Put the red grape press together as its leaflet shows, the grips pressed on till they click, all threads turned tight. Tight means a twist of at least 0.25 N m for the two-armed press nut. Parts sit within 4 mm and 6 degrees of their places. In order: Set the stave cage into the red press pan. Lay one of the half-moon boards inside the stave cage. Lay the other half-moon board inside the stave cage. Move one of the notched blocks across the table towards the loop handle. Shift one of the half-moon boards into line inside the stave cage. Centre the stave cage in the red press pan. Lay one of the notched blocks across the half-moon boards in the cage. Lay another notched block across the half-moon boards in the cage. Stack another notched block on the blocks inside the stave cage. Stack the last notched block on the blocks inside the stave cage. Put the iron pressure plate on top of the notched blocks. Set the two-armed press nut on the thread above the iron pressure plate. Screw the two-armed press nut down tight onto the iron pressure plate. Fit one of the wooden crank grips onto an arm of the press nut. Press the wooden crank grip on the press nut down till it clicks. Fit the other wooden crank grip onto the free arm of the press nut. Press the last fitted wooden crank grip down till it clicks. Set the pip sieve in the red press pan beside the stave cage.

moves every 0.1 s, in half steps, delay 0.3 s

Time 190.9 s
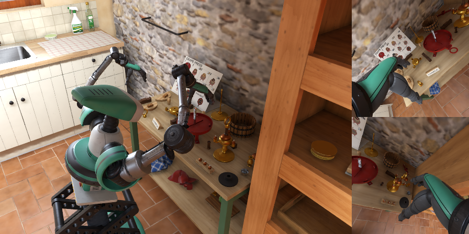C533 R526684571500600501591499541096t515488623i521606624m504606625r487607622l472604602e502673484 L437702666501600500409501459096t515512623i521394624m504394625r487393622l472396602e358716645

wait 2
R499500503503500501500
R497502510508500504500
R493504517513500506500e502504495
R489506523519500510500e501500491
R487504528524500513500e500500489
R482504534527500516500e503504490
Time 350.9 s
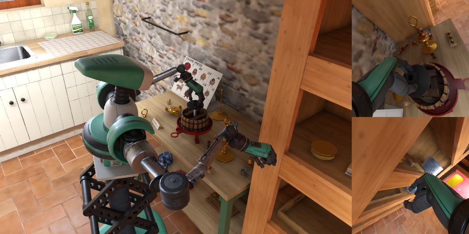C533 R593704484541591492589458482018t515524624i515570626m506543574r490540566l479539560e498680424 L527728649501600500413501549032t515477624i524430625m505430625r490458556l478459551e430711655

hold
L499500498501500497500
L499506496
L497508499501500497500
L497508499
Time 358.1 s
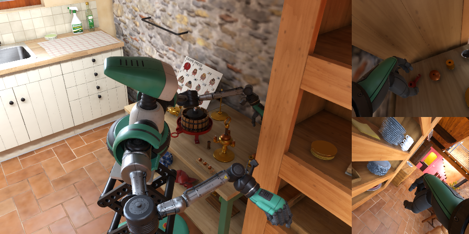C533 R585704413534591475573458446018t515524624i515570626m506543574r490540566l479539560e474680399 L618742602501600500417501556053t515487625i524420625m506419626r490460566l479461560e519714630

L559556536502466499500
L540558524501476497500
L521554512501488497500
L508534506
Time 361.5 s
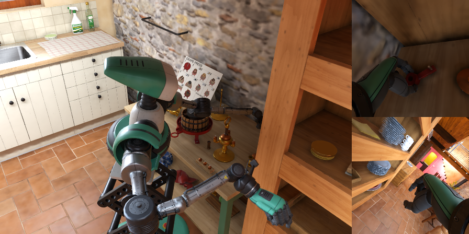C533 R585704413534591475573458446018t515524624i515570626m506543574r490540566l479539560e474680399 L639779614500600500402500520032t515479624i524432625m506432626r490460565l479461559e534714609

Lm500510496r500500497
Lt501481496r500500497l500500498
Lm500510497l500500498
Lr500499497l500500498
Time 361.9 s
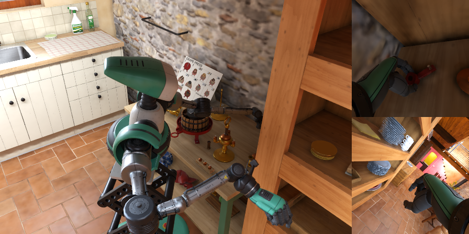C533 R585704413534591475573458446018t515524624i515570626m506543574r490540566l479539560e474680399 L639779614500600500402500520031t516478624i524432625m506432626r490460561l479460556e534714609

hold
L502498499l500499498
hold
Lr499499499
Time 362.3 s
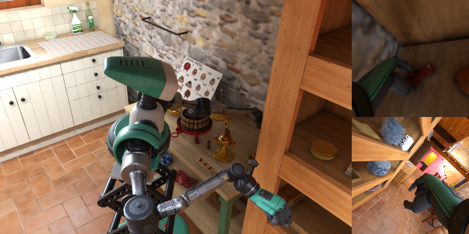C533 R585704413534591475573458446018t515524624i515570626m506543574r490540566l479539560e474680399 L639779614500600500402500520031t516478624i524432625m506432626r491459557l479460553e534714609

hold
hold
L500474500r500498499l500499500
L499446496
L498420482t501480495i499509498m500511496
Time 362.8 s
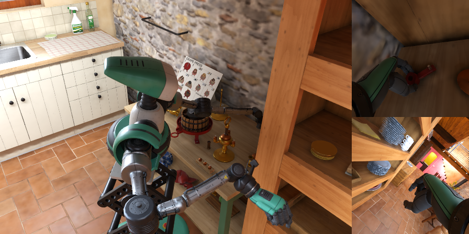C533 R585704413534591475573458446018t515524624i515570626m506543574r490540566l479539560e474680399 L639779614500600500402500520031t516478624i524432625m506432626r490458556l478459551e535714609

L494408466t501478494i499510498m500512496
L493406451t502475493i498511497m500513495
L495410444t502474492i498512496m500514494
L495414443e505486507
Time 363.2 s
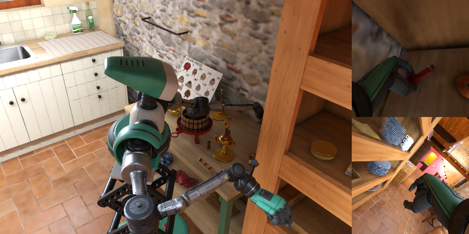C533 R585704413534591475573458446018t515524624i515570626m506543574r490540566l479539560e474680399 L639767611500600500402500520031t515478624i524432625m506432626r490457555l478458551e532715613

L494412441e508482504
L492412441500500500500e512480498
L493414443
L493428451
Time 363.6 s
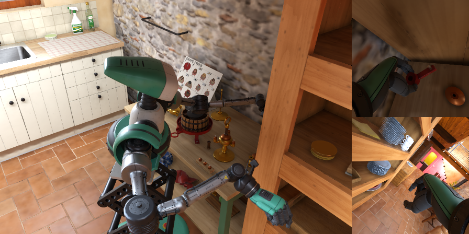C533 R585704413534591475573458446018t515524624i515570626m506543574r490540566l479539560e474680399 L637749599500600500402500520030t515477624i524432625m506432626r490457555l478458551e531713616

L495444462
L497468480
hold
hold
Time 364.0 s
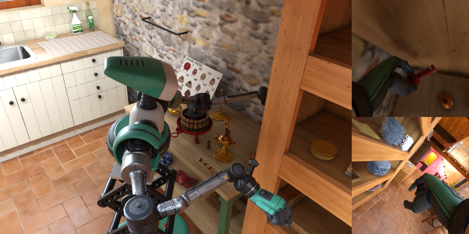C533 R585704413534591475573458446018t515524624i515570626m506543574r490540566l479539560e474680399 L636733588500600500402500520030t515477624i524432625m507432626r490457555l478458551e534709615

hold
hold
B496503504
B489509512
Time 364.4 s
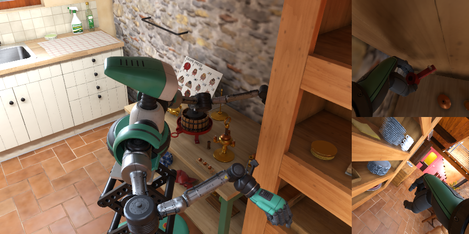C533 R585704413534591475573458446018t515524624i515570626m506543574r490540566l479539560e474680399 L636730587500600500402500520030t515477624i524432625m507432626r490457555l478458551e535708614

B481515521
B474520529
B468525537
B462529542
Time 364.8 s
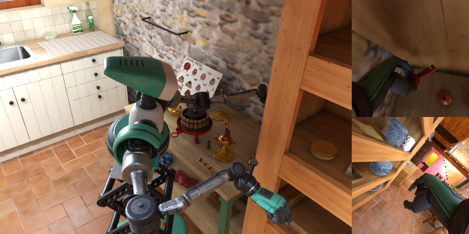C533 R586705417534591476574458447018t515524624i515570626m506543574r490540566l479539560e474680401 L632731592500600501402499518030t515477624i524432625m507432626r490457555l478458551e532708617

B458531546
B456532549
B455533551
B455533550
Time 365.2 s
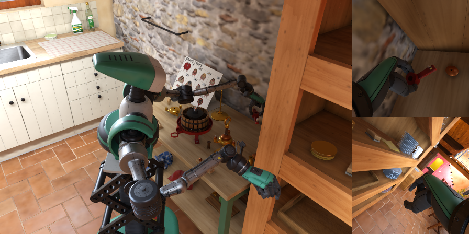C533 R584705446537591480580458456018t515524624i515570626m506543574r490540566l479539560e475680415 L610731625500600500400500507030t515477624i524432625m507432626r490457555l478458551e510708635

B457532548
B460530545
B465527540
B471523533
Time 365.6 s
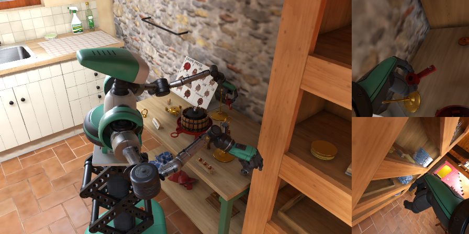C533 R576704482540591486585458469018t515524624i515570626m506543574r490540566l479539560e474680434 L575730663500600500400500492030t515477624i524432625m507432626r490457555l478458551e475708658

B478517525
B485512517
B493506509
hold
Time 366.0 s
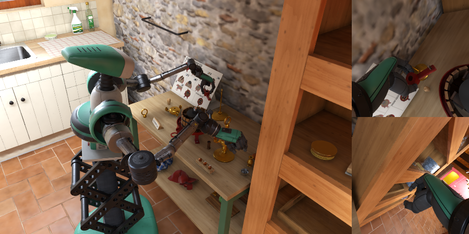C533 R566704510541590490588457479018t515524624i515570626m506543574r490540566l479539560e470680452 L543730689500600500402500480030t515477624i524432625m507432626r490457555l478458551e441708674

hold
hold
hold
hold
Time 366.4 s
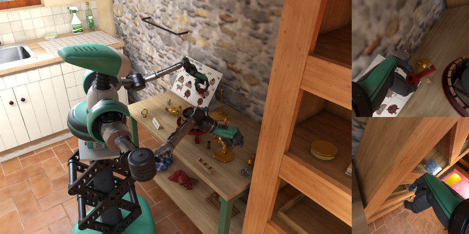C533 R565704513541591491588458481018t515524624i515570626m506543574r490540566l479539560e470680454 L540730692500600500402500478030t515477624i524432625m507432626r490457555l478458551e437708675

L491488480500492500500
L487482458500484500500
L485480444500476500500
L482478443500468500500
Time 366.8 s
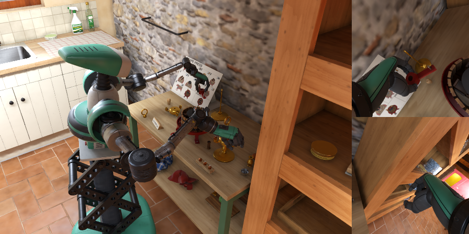C533 R565704513541591491589458481018t515524624i515570626m506543574r490540566l479539560e470680454 L540730692500600500403500478030t515477624i524432625m507432626r490457555l478458551e437708675

L480478443500466500500
L481478445500466500500
L482476443498466501500
L484476442498466501500
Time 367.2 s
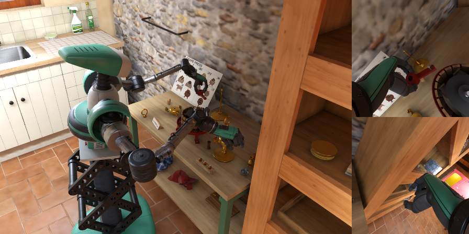C533 R565704513541591491589458481018t515524624i515570626m506543574r490540566l479539560e470680454 L536726680500600500409500459030t515477624i524432625m507432626r490457555l478458551e435711675

L482476443500466500500
L482478443500466500500
L482482443500466500500
L482486443500466500500
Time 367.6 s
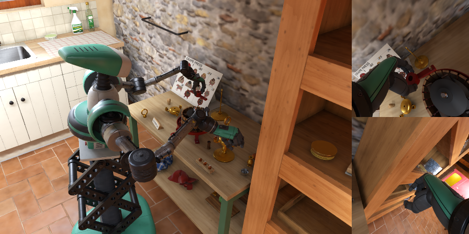C533 R565704513541591491589458481018t515524624i515570626m506543574r490540566l479539560e470680454 L533722668501600499422500437030t515477624i524432625m507432626r490457555l478458551e438713671

L482500443500466500500
L483516447498468501500e516480497
L488536466499476503500e503478514
L494544489501486502500e494498508
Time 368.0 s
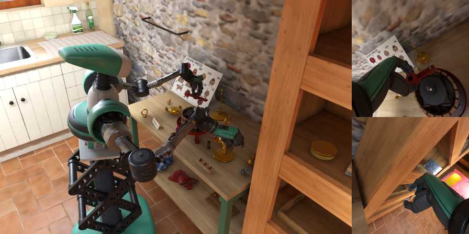C533 R565704513541591491589458481018t515524624i515570626m506543574r490540566l479539560e470680454 L529719656502600500441501419030t515477624i524432625m507432626r490457555l478458551e444714665

L497532499
L500510500
hold
hold
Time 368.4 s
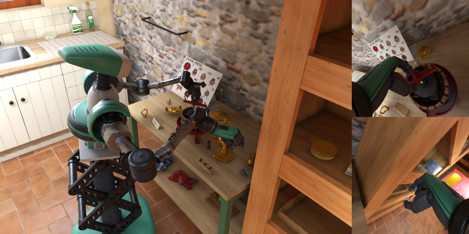C533 R565704513541591491589458481018t515524624i515570626m506543574r490540566l479539560e470680454 L527728650501600500454500411030t515477624i524432625m507432626r490457555l478458551e445713665

hold
L498496501
hold
hold
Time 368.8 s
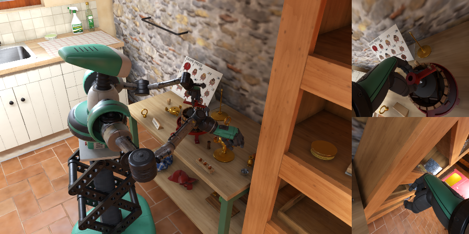C533 R565704513541591491589458481018t515524624i515570626m506543574r490540566l479539560e470680454 L527728650501600500454500411030t515477624i524432625m507432626r490457555l478458551e445713665

hold
L499504498500498500500
L501510497
L502512499502498499500
L500510500
L499510498
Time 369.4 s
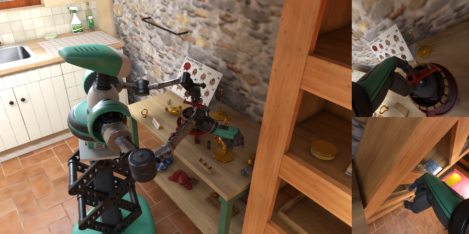C533 R565704513541591491589458481018t515524624i515570626m506543574r490540566l479539560e470680454 L527729650501600500454500411030t515477624i524432625m507432626r490457555l478458551e445713665

L499510498t503474492i498511497
L498508501
L498506501500502500500
L500502500500512500500
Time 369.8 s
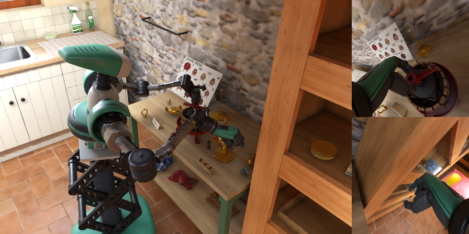C533 R565704513541591491589458481018t515524624i515570626m506543574r490540566l479539560e470680454 L527732649501600500455501411030t515477624i524432625m507432626r490457555l478458551e444714664

L498500501500522500500
L498498501499530498500
L498498501500536500500
L500498500500538500500
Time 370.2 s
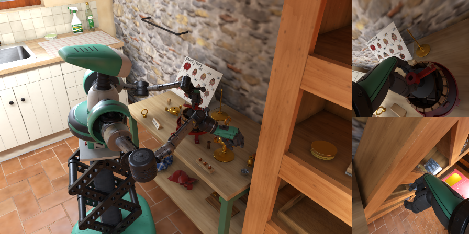C533 R565704513541591491589458481018t515524624i515570626m506543574r490540566l479539560e470680454 L527734649501600500452501413030t517477624i524432625m506432625r490457555l478458551e443715665

L500498500500538500500t499475492
L497498499499538498500
L497498499499536498500e474492524
L498498501500522500500
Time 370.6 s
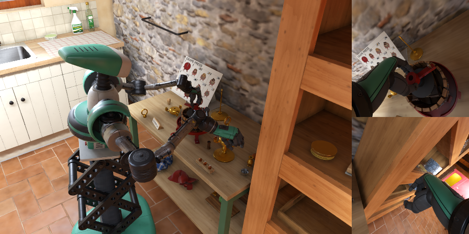C533 R565704513541591491589458481018t515524624i515570626m506543574r490540566l479539560e470680454 L527734649501600500432501427030t518477624i524431625m506432625r490457555l478458551e438715669

Lt498475493i499513497
hold
hold
L498500501t498481495i498510498m500511496
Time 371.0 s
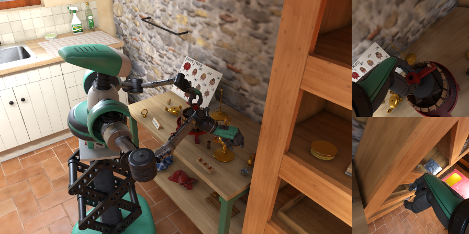C533 R565704513541591491589458481018t515524624i515570626m506543574r490540566l479539560e470680454 L527734649501600500416501446030t518477624i524431625m506432625r490457555l478458551e434714674

Lt500493499i499503499m500504499
Lt501500500i500499500m500499500
Lt501501500i500498500m500499500
Lt500501500i500498500m500498500
Lt500502500i500498500m500498500
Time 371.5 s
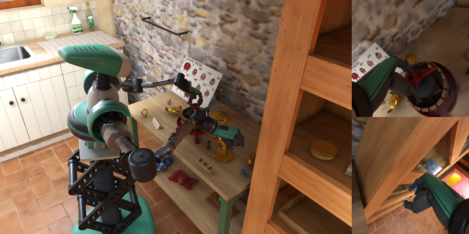C533 R565704512541591491589458481018t515524624i515570626m506543574r490540566l479539560e470680454 L527734649502600500416501445033t517478625i524430626m507431626r490457555l478458551e434714674

Lt499505500i500495500m500494500r500501501l500501501
Lt498507500i499493500m500493500r500501502l500500503
Lt498505500i499495500r500502506l500501504
Lr500501504l501503504
Lt499500500r500501506l501502505
Lr500501505
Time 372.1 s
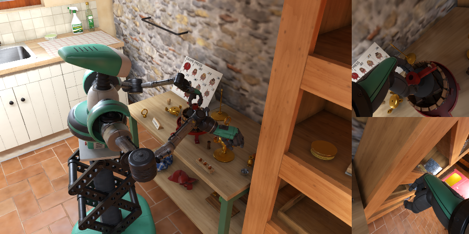C533 R565704513541591491589458481018t515524624i515570626m506543574r490540566l479539560e470680454 L527734650502600500416501445044t517483625i524424626m507424626r490458557l478459552e434714674

L500496500
L500484500l500500502
L500472500r500500501
L499470498
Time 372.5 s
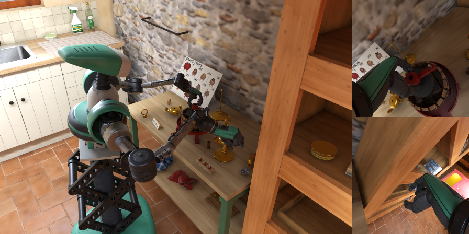C533 R565704513541591491589458481018t515524624i515570626m506543574r490540566l479539560e470680454 L527734650502600500416501445048t515485625i524422626m507422626r490459564l479461558e434714674

L504474501t500497500i500503500m500504500
L525484506t500495500i500506500m500506500
L550496510t500495500m500506500
L563506512t500495500i500506500m500506500
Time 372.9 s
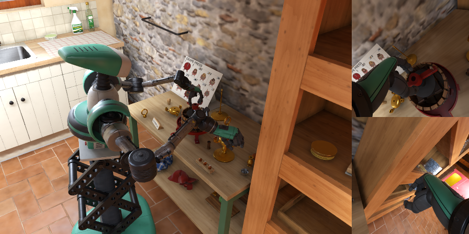C533 R565704513541591491589458481018t515524624i515570626m506543574r490540566l479539560e470680454 L527729649502600500416501445048t515485625i524422626m507422626r490460566l478461560e435713674

L560510513t500495500i500506500m500506500
L537522508t500495500i500506500m500506500
L511536502t500495500i500506500m500507500
L500538500t499495500i500506500m500507500
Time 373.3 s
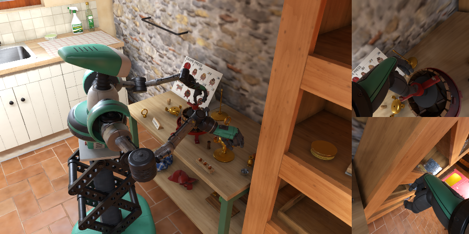C533 R565704513541591491589458481018t515524624i515570626m506543574r490540566l479539560e470680454 L536728651501600499416501445037t515480625i524428626m507429626r490460566l478461560e441711670

L498530494t499495500i500506500m500507500
L497518461t500495500i500506500m500507500
L491506425t500495499i500506499m500505499e513508483
L468498414t500494499
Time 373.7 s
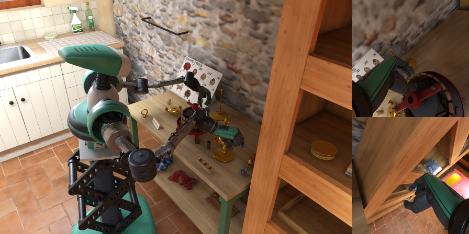C533 R565704513541591491589458481018t515524624i515570626m506543574r490540566l479539560e470680454 L541734652501600500416501445023t515474625i524436626m507437626r490460566l478461560e443712668

L442500425t500497500
L419502452t500498501i500501500
L407500482500500500500i500499500
L407500514t501494498i499504499m499504498r500500499l501500499
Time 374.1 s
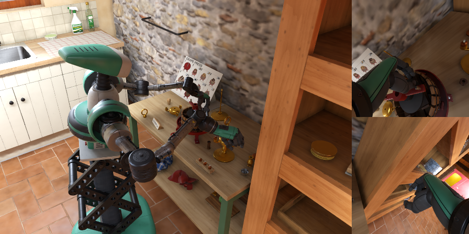C533 R565704512541591491589458481018t515524624i515570626m506543574r490540566l479539560e470680454 L536737637502600500416501445007t515465624i524443625m507444625r490460566l478461560e443716665

L415502543t502484494i498509497m499508496r500500497l501500497e428500553
L435502569t499500500i500500501m499500500r500500501l501500500e423488557
L458502587t499505502m500496502l500500501e429480551
L491502594i501497501m500494503r500500502
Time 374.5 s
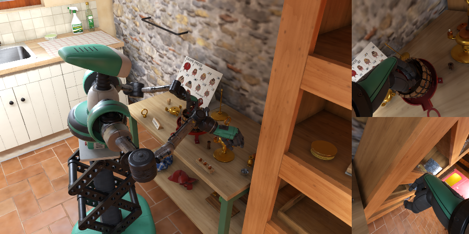C533 R565704512541591491589458481018t515524624i515570626m506543574r490540566l479539560e470680454 L520737634503600500416502445004t515462624i523444625m507444625r490460566l479461560e434719670

L520502593
L551500579m501497501
L574500559
L588500528m500501500
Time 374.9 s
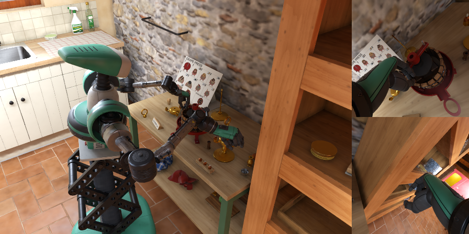C533 R565704513541591491589458481018t515524624i515570626m506543574r490540566l479539560e470680454 L511737653502600500416502446003t515462624i524444625m506444625r490460566l479461560e418715682

L595500498
L588498467
L574498440i500499500m500501499
L549498417e558496454
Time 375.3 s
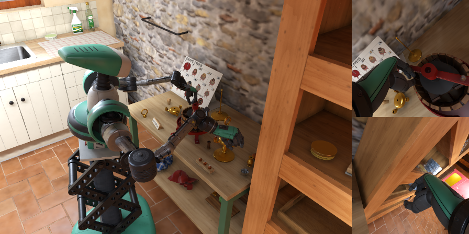C533 R565704513541591491589458481018t515524624i515570626m506543574r490540566l479539560e470680454 L524738664501600499416501445004t515463624i524445625m507442626r490460566l479461560e426714679

L522498405i500498500e541500460
L488500405i500499500e518510472
L459500415
L432502435i500501500
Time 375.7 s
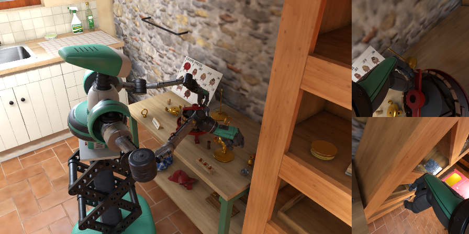C533 R565704513541591491589458481018t515524624i515570626m506543574r490540566l479539560e470680454 L540737653501600499416501445004t514462624i524444625m506444625r490460566l479461560e441713668

L415502458
L408502492
L408500522
L421500553
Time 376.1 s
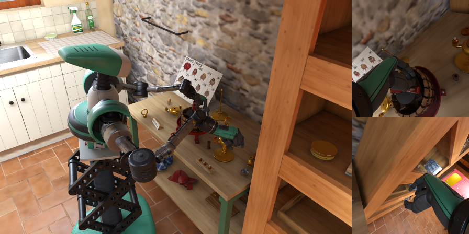C533 R565704512541591491589458481018t515524624i515570626m506543574r490540566l479539560e470680454 L533738635502600500416502445003t515462624i524443625m506444625r490460566l479461560e442717665

L439502574e423486557
L469504592e435476550
L498502596e454476537
L531500589m500499501e485482518
